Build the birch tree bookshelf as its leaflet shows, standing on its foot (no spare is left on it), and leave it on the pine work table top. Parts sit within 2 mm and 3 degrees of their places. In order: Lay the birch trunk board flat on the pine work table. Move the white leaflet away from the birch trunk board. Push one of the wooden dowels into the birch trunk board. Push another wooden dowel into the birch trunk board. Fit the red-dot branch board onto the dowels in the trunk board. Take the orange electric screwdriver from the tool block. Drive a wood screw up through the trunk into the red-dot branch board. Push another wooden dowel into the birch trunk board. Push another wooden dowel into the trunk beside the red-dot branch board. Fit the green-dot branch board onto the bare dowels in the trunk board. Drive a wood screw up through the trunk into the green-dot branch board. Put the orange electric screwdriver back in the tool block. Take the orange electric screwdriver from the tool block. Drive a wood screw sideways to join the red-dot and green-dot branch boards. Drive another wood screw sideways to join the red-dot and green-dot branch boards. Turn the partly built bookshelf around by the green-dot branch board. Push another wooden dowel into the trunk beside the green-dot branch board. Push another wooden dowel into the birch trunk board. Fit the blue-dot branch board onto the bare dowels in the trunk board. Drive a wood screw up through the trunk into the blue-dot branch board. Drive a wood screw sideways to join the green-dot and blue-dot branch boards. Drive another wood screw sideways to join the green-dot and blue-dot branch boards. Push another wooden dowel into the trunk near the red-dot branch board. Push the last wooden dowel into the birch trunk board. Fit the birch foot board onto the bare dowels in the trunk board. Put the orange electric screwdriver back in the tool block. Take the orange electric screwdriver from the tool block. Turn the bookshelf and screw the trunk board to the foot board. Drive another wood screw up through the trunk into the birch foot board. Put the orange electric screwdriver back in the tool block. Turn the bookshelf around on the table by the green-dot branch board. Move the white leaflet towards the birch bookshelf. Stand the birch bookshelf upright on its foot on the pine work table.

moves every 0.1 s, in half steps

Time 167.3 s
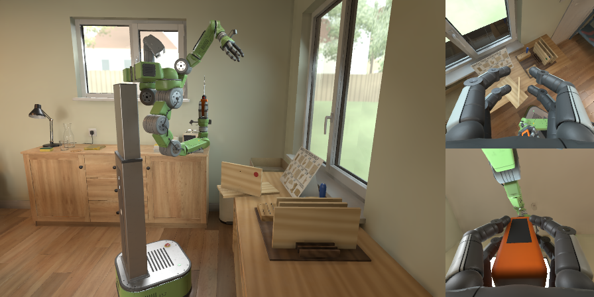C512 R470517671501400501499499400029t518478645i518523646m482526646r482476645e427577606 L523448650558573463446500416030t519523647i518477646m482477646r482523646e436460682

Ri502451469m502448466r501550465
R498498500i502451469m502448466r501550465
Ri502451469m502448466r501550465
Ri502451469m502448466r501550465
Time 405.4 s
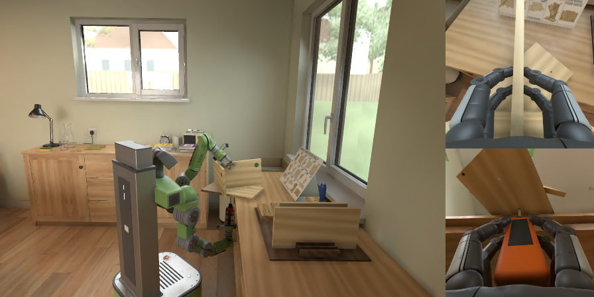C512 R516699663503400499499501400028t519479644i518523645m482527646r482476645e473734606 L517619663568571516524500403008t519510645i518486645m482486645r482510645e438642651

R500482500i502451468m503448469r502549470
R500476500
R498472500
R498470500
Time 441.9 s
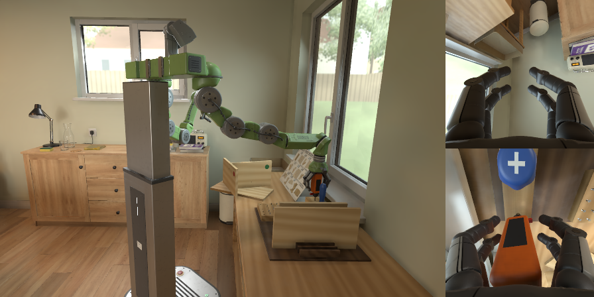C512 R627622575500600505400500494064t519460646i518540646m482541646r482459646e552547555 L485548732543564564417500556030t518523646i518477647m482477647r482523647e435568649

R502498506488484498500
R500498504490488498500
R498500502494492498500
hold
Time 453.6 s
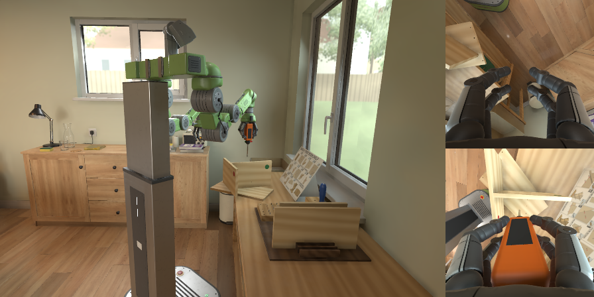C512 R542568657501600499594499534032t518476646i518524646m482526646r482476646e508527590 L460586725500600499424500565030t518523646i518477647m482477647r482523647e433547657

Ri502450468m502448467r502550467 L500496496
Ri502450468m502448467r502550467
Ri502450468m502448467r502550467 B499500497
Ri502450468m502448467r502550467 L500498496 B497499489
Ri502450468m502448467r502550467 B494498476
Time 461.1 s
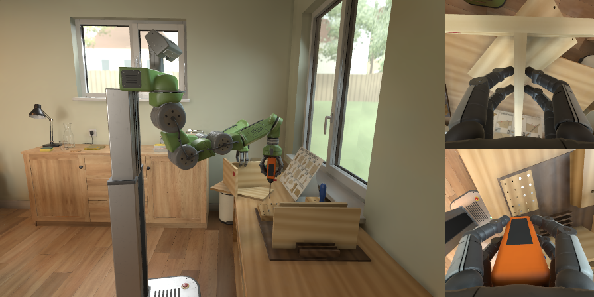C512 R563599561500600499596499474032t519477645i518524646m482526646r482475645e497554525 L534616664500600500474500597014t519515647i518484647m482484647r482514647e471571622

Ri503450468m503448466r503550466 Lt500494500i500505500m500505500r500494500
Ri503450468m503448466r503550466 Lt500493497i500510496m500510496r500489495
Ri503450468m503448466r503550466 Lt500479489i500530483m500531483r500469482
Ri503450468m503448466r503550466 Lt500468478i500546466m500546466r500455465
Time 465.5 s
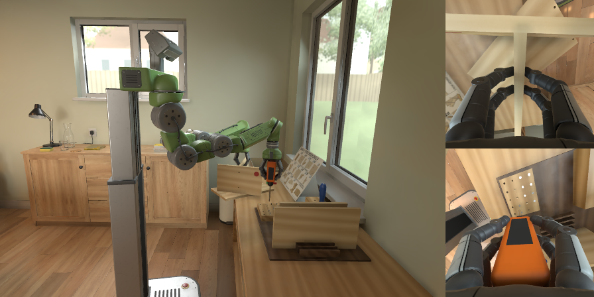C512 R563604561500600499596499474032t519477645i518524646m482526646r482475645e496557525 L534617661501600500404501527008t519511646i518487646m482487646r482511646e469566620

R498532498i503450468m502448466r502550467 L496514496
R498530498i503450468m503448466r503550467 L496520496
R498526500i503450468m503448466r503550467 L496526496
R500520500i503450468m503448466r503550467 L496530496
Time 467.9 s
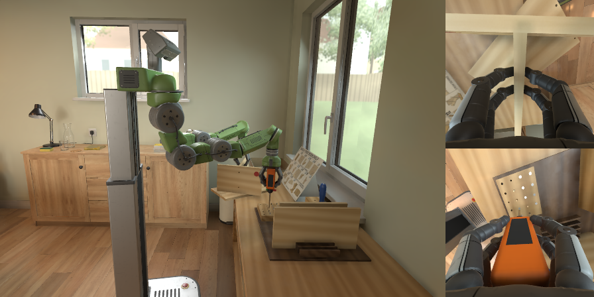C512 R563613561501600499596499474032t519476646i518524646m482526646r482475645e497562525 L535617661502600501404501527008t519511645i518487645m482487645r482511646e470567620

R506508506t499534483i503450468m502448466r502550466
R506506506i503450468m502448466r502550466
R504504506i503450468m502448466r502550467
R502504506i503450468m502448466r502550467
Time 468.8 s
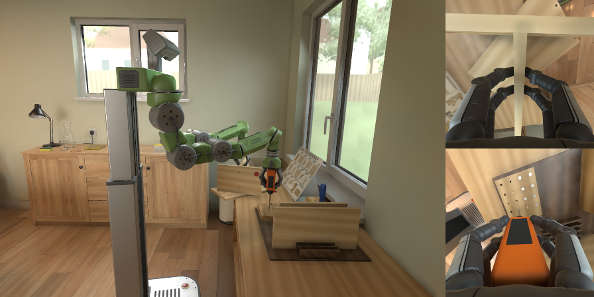C512 R564615561501600499596499474032t519476646i518524646m482526646r482475645e497563526 L535617661502600501404501527008t519511645i518487645m482487645r482511646e470567620

R502508504i503450468m503448466r503550467
R502508504i503450468m503448466r503550467
R502510504i503450468m503448466r503550466
R502512504i503450468m503448466r503550466
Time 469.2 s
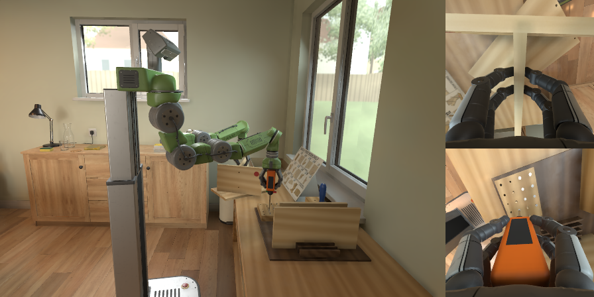C512 R564615561501600500596499474032t519476646i518524646m482526646r482475645e497563526 L535617661502600501404502527008t519511645i518487645m482487645r482511646e470567620

R502514502i503450468m503448466r503550466
Ri503450468m503448467r503550467
R502512502i503450468m503448466r503550467
Ri503450468m503448466r503550467
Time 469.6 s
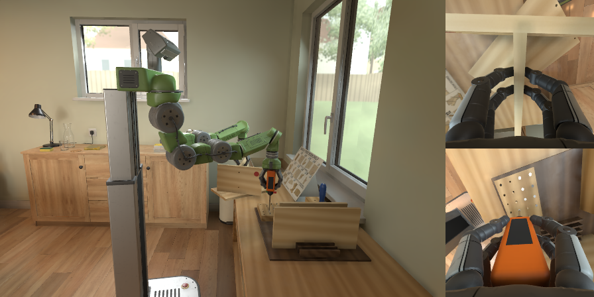C512 R564616561501600500597499474032t519476646i518524646m482526646r482475645e497563526 L535617661502600501404502527008t519511645i518487645m482487645r482511645e470567620

R502512502i503450468m503448466r503550467
Ri503450468m503448466r503550467
Ri503450468m503448466r503550467
Ri503450468m503448466r503550467
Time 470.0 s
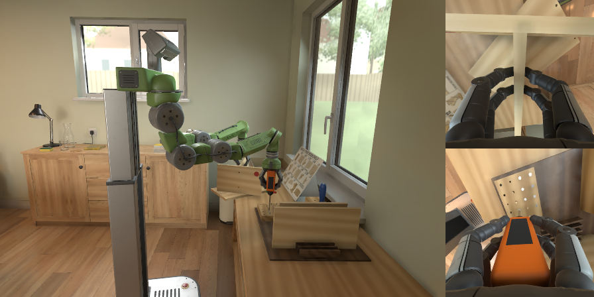C512 R564616561501600500597499474032t519476646i518524646m482526646r482475645e497563526 L535617661502600501404502527008t519511645i518487645m482487645r482511645e470567620

Ri503450468m503448466r503550467
R502508504i503450468m503448466r503550467
R502506504i503450468m503448466r503550467
R502500502i503450468m503448467r503550467
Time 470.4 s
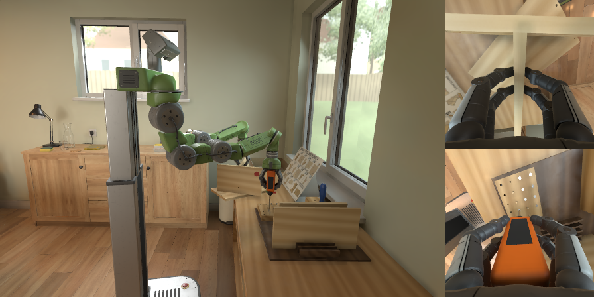C512 R564616561501600500597499474032t519476646i518524646m482526646r482475645e497563526 L535617661502600501404502527008t519511645i518487645m482487645r482511645e470567620

R502494502i503450468m503448467r503550467
R504488504i503450467m503448466r503550466
R504480506i503450468m503448466r503550467
R504476504i503450468m503448466r503550467
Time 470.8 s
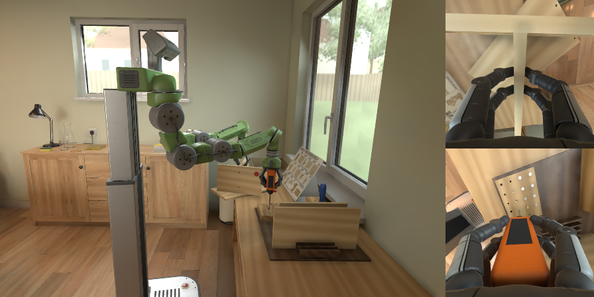C512 R564614561501600499596499474032t519476646i518524646m482526646r482475645e497562526 L535617661502600501404501527008t519511645i518487645m482487645r482511645e470567620

R502474504i503450468m503448467r503550467
R502472504i503450467m503448466r503550466
R502468504i503450467m503448466r503550466e504486502
R504468504i503450468m503448466r503550467
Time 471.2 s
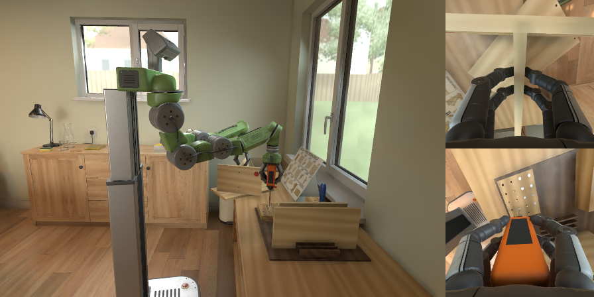C512 R564608561501600499596499474032t519476646i518524646m482526646r482475645e497559526 L535617661502600501404501527008t519511645i518487645m482487645r482511645e470567620

R504470504i503450468m503448467r503550467
R504476504i503450468m503448467r503550467
R502486504i503450467m503448466r503550466
R502494504i503450468m503448466r503550467
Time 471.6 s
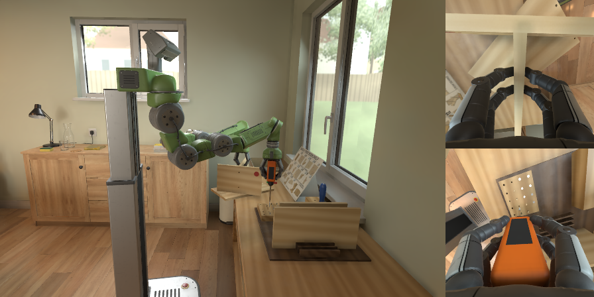C512 R564603561501600499596499474032t519476646i518524646m482526646r482475645e498556526 L535617661502600501404501527008t519511645i518487645m482487645r482511645e470567620

Ri503450467m503448466r503550466
Ri503450468m503448467r503550467
Ri503450468m503448467r503550467
Ri503450467m503448466r503550466
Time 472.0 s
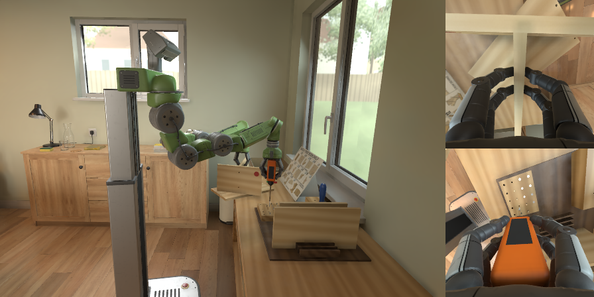C512 R564602561501600499596499474032t519476646i518524646m482526646r482475645e498556526 L535617661502600501404501527008t519511645i518487645m482487645r482511645e470567620

Ri503450467m503448466r503550466
Ri503450467m503448466r503550466
Ri503450468m503448467r503550467
Ri503450468m503448467r503550467
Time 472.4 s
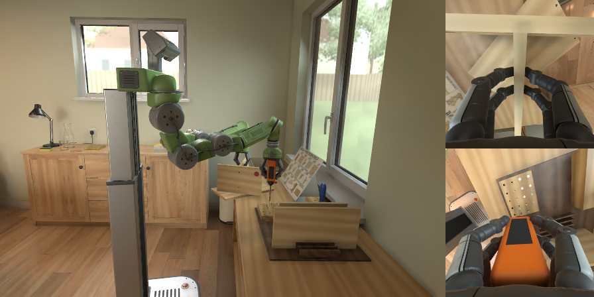C512 R564602561501600499596499474032t519476646i518524646m482526646r482475645e498556526 L535617661502600501404502527008t519511645i518487645m482487645r482511645e470567620

Ri503450467m503448466r503550466
Ri503450467m503448466r503550466
Ri503450467m503448466r503550466
R496498506506500498500i503450468m503448467r503550467
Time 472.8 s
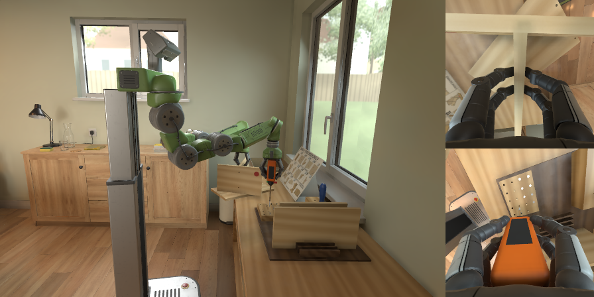C512 R564602561501600500596499474032t519476646i518524646m482526646r482475645e498556526 L535617661502600501404502527008t519511645i518488645m482488645r482511645e470567620

R486496510514500496500i503450468m503448467r503550467
R474494514524500494500i503450468m503448467r503550467
R466494518532500492500i503450467m503448466r503550466
R460498520536500492500i503450467m503448466r503550466
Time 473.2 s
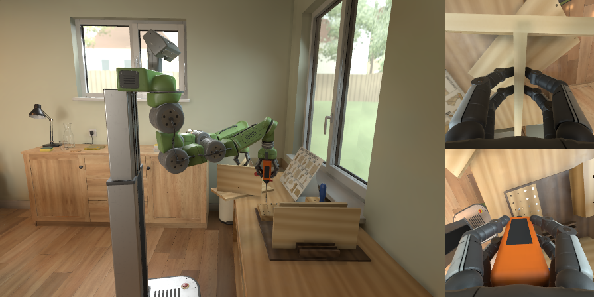C512 R557601564506598519596499474032t519476646i518524646m482526646r482475645e490561520 L535617661502600501404502527008t519511645i518488645m482488645r482511645e470567620

R458506522536500492500i503450467m503448466r503550466
R458516520536500490500i503450468m503448467r503550467
R458526520536500490500i503450468m503448467r503550467
R458534520538500492500i503450468m503448466r503550467
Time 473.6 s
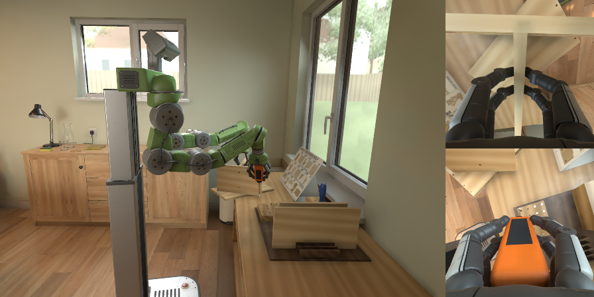C512 R549604568513590541596499473032t519476646i518524646m482526646r482475645e476572512 L535617661502600501404502527008t519511645i518488645m482488645r482511645e470567620

R458540522538500492500i503450468m503448466r503550467
R460544522536500490500i503450468m503448466r503550467
R458546524536500490500i503450467m503448466r503550466
R458546526538500490500i503450467m503448466r503550466
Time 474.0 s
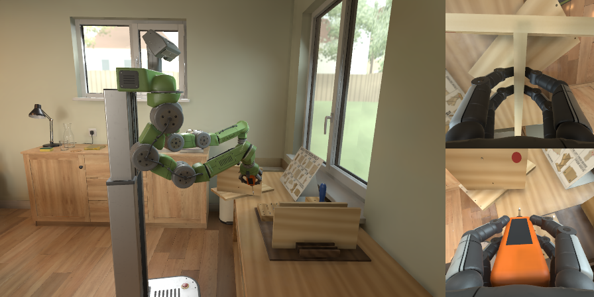C512 R539613573519572567596499473032t519476646i518524646m482526646r482475645e460584504 L535617661502600501404502527008t519511645i518488645m482488645r482511645e470567620

R460546526538500490500i503450468m503448466r503550467
R462546526536500490500i503450468m503448466r503550467
R462546528536500490500i503450468m503448466r503550467
R460550530538498490500i503450468m503448466r503550467
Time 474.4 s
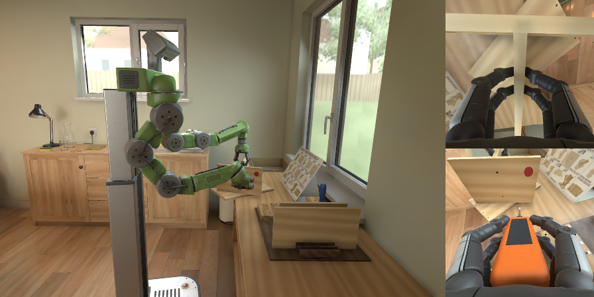C512 R530621579524550583596499473032t519476646i518524646m482526646r482475645e446592498 L535617661502600501404502527008t519511645i518488645m482488645r482511645e470567620

R460554530538498490500i503450468m503448466r503550467
R462560528538500490500i503450468m503448466r503550467
R462568526538500490500i503450468m503448466r503550467
R462578526536500492500i503450468m503448466r503550467
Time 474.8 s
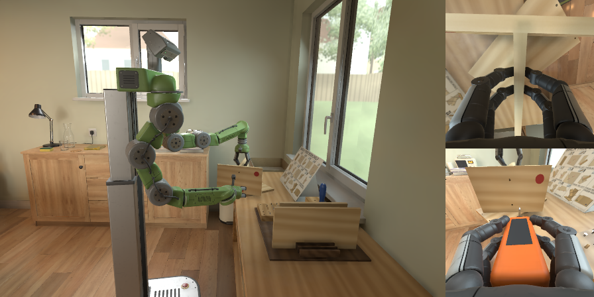C512 R521633584527523594596499473032t519476646i518524646m482526646r482475645e438598494 L535617661502600501404502527008t519511645i518488645m482488645r482511645e470567620

R464582526536500492500i503450468m503448466r503550467
R468576526532500492500i503450468m503448466r503550467
R478564526524500492500i503450468m503448466r503550467
R490542528516500496500i503450468m503448466r503550467
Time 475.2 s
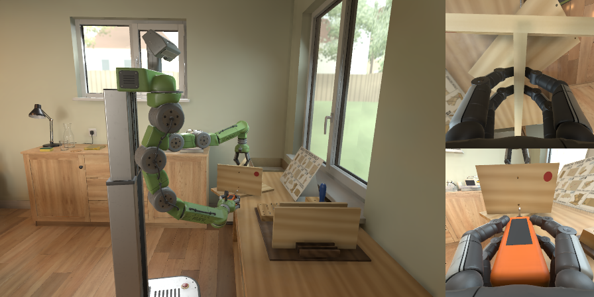C512 R515647589528501596596500472032t519476646i518524646m482526646r482475645e441605495 L535617661502600501404502527008t519511645i518488645m482488645r482511645e470567620

R500522528i503450468m503448466r503550467
R506508524i503450468m503448466r503550467
R506502516i503450468m503448466r503550467
R504502510i503450468m503448466r503550467
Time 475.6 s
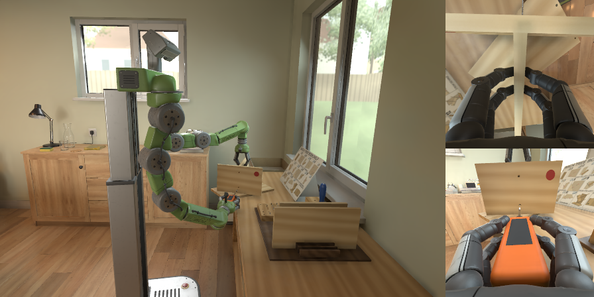C512 R515648592528499596596500472032t519476646i518524646m482526646r482475645e445607497 L535617661502600501404502527008t519511645i518488645m482488645r482511645e470567620

Ri503450468m503448466r503550467
Ri503450468m503448466r503550467
R504500504500500500500i503450468m503448466r503550467
Ri503450468m503448466r503550467
Ri503450468m503448466r503550467
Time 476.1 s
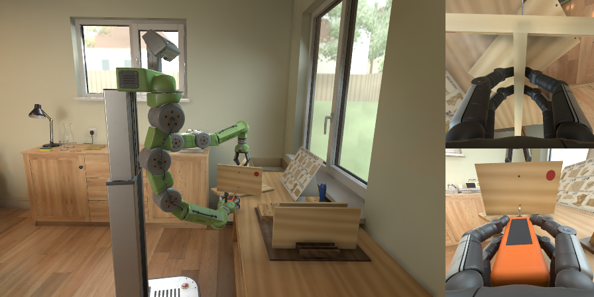C512 R515648593527499596596500473032t519476646i518524646m482526646r482475645e445607497 L535617661502600501404502527008t519511645i518488645m482488645r482511645e470567620

R504502506i503450468m503448466r503550467
R506500510i503450468m503448466r503550467
R508498514i503450468m503448466r503550467
R508496516498500500500i503450468m503448466r503550467
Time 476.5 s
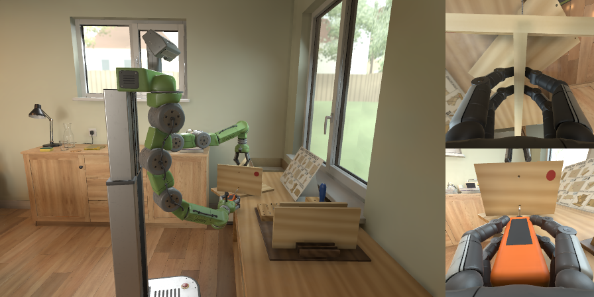C512 R516648594527499596596500473032t519476646i518524646m482526646r482475645e446607497 L535617661502600501404502527008t519511645i518488645m482488645r482511645e470567620

R510496516i503450468m503448466r503550467
R510496518i503450468m503448466r503550467
R508498516i503450468m503448466r503550467
R508500514i503450468m503448466r503550467
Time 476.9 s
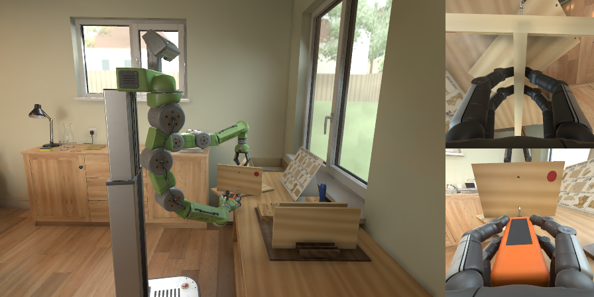C512 R517647597527499596596500473032t519476646i518524646m482526646r482475645e448607499 L535617661502600501404502527008t519511645i518488645m482488645r482511645e470567620

R506502512i503450468m503448466r503550467
R506502512i503450468m503448466r503550467
R504502512i503450468m503448466r503550467
R506500512i503450468m503448466r503550467
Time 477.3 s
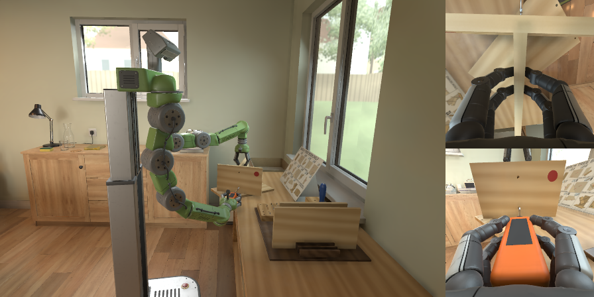C512 R518647599527499596596500473032t519476646i518524646m482526646r482475645e449607500 L535617661502600501404502527008t519511645i518488645m482488645r482511645e470567620

R506502512i503450468m503448466r503550467
R506502512i503450468m503448466r503550467
R504502510i503450468m503448466r503550467
R504500510i503450468m503448466r503550467
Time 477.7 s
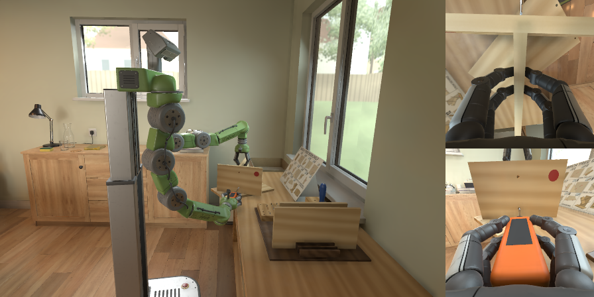C512 R518647601528499596596500472032t519476646i518524646m482526646r482475645e450607500 L535617661502600501404502527008t519511645i518488645m482488645r482511645e470567620

R504502510i503450468m503448466r503550467
R504502508i503450468m503448466r503550467
Ri503450468m503448466r503550467
Ri503450468m503448466r503550467
Ri503450468m503448466r503550467
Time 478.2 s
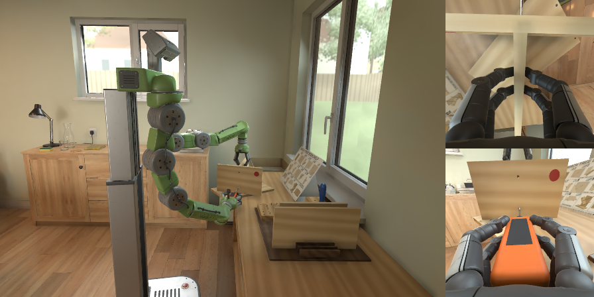C512 R518647602527499596596500473032t519476646i518524646m482526646r482475645e451607501 L535617661502600501404502527008t519511645i518488645m482488645r482511645e470567620

Ri503450468m503448466r503550467
Ri503450468m503448466r503550467
R504502506i503450468m503448466r503550467 L494544496
R504502508i503450468m503448466r503550467 L494546492
R504502510i503450468m503448466r503550467 L494548490
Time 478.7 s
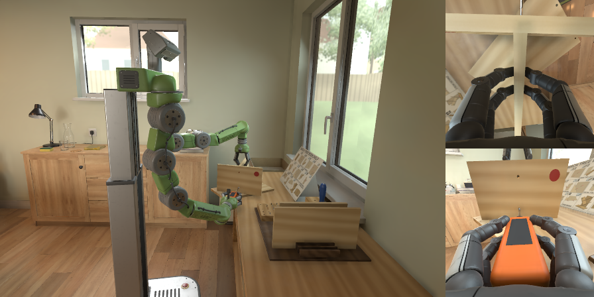C512 R519647602527499596596500473032t519476646i518524646m482526646r482475645e451607501 L535617661502600501404502527008t519511645i518488645m482487645r482511645e470568620

R504502512i503450468m503448466r503550467 L492550488
R506502512i503450468m503448466r503550467 L492552486
R508500512i503450468m503448466r503550467 L492552486
R508498514i503450468m503448466r503550467
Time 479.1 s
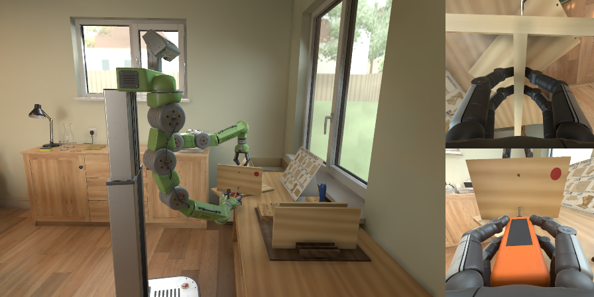C512 R519648603527500596596500473032t519476645i518524645m482526646r482475645e452607502 L535617660503600502404502527008t518511645i518488645m482487645r482511645e469568620

Rt499534484i503450468m503448466r503550467
R508496514i503450468m503448466r503550467
Ri503451468m503448466r503550466 L492552484
Ri503451468m503448466r503550466
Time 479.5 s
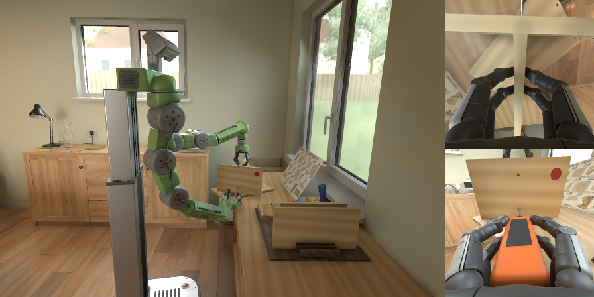C512 R519648603527500596596500473032t519476646i518524645m482526646r482475645e452607502 L535617660503600502404502527008t518511645i518488645m482487645r482511645e469568620

Ri503451469m503448467r503550467
Ri503451469m503448466r503550467
Ri503451469m503448466r503550467
R508498514i503451469m503448467r503550467
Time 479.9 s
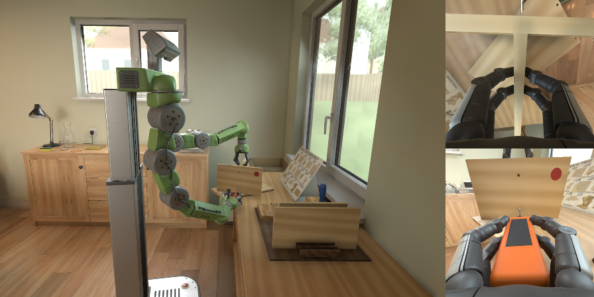C512 R519648603527500596596499473032t519476646i518524645m482526645r482475645e452607502 L535617660503600502404502527008t518511645i518488645m482487645r482511645e469568620

R510498518i503451469m503448467r503550467
R510496524i503451469m503448467r503550467
R510496526t500536480m500449469r500550469
R512494526
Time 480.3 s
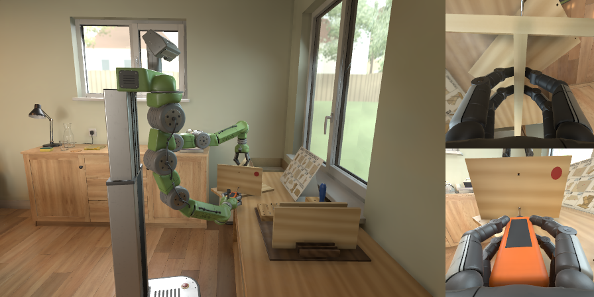C512 R519648604528500596596500472031t519476645i518524645m482526645r482476645e452607502 L535617660503600502404502527008t518511645i518488645m482487645r482511645e469568620

R514494528
hold
R512492528
R512490530
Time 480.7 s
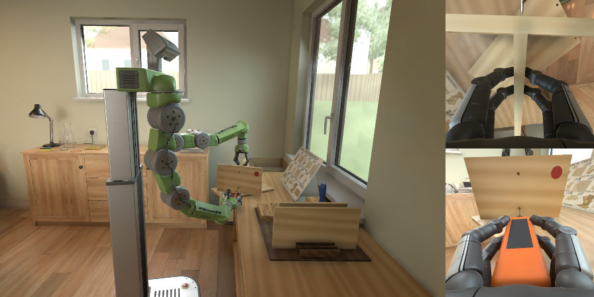C512 R519648604528500596596500472031t519477645i518524645m482526646r482476645e453607503 L535617660503600502404502527008t518511645i518488645m482487645r482511645e469568620

hold
R514490530
hold
hold
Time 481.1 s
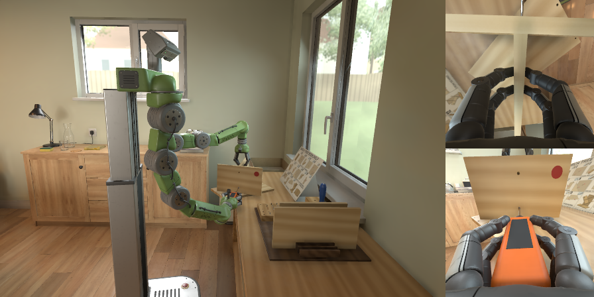C512 R519648605528500596596500472031t519477644i518524645m482526645r482476645e453607503 L535617660503600502404502527008t518511645i518488645m482487645r482511645e469568620

hold
R512492530
R514492530
R514490530
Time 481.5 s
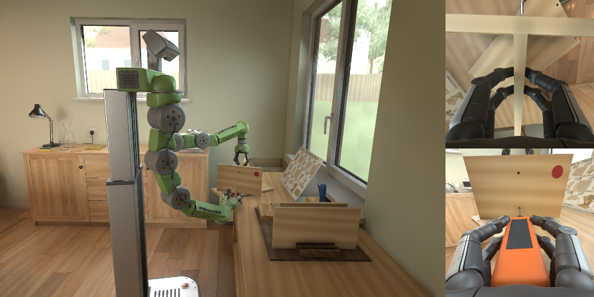C512 R519649605528500596596499472031t519477644i518524645m482526645r482476645e453607503 L535617660503600502404502527008t518511645i518488645m482487645r482511645e469568620

hold
R512490530
R514490530500498502500
R514490530
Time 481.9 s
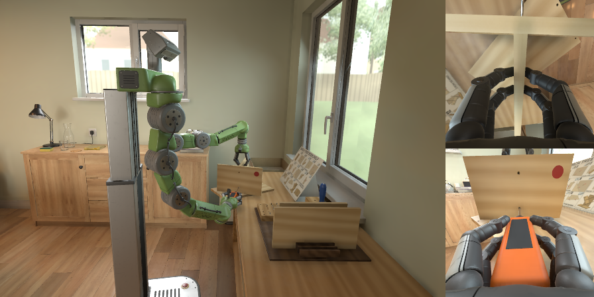C512 R519648605528500596596500472031t519477644i518524645m482526645r482476645e453607503 L535617660503600502404502527008t518511645i518488645m482487645r482511645e469568620

R514490530
hold
R512492530
R512492530
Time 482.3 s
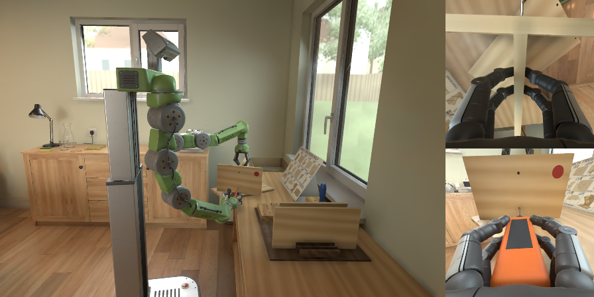C512 R519648606527500596596500473031t519477644i518524645m482526645r482476645e454607504 L535617660503600502404502527008t518511645i518488645m482487645r482511645e469568620

R512490530
R514490530
hold
R512492530
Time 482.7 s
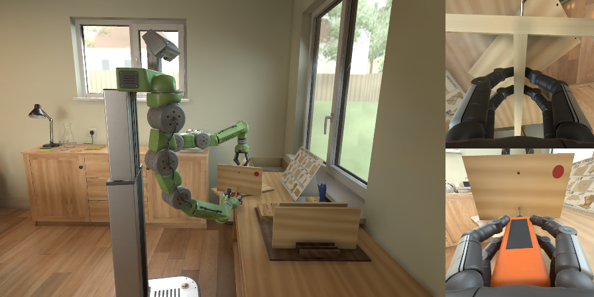C512 R520648606527500596596499473031t519477644i518524645m482526645r482476645e454607504 L535617660503600502404502527008t518511645i518488645m482487645r482511645e469568620

R512492530
R512490530
R514490530
hold
